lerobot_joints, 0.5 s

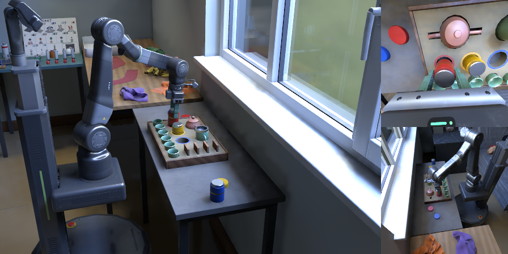R joints -26 22 92 3 71 26, 449 127 833, -10 0 -100, -2 -100 0, 50. Torso joints 253. Base. Camera 4 -1598 1584, 26 87 -42, 96 -29 0
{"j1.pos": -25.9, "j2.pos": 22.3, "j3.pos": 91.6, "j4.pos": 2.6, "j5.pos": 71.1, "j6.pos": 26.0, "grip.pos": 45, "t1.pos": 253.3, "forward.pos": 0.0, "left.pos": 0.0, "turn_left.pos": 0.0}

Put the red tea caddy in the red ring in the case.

{"j1.pos": -25.9, "j2.pos": 23.1, "j3.pos": 92.9, "j4.pos": 2.3, "j5.pos": 68.2, "j6.pos": 26.1, "grip.pos": 36, "t1.pos": 253.3, "forward.pos": 0.0, "left.pos": 0.0, "turn_left.pos": 0.0}
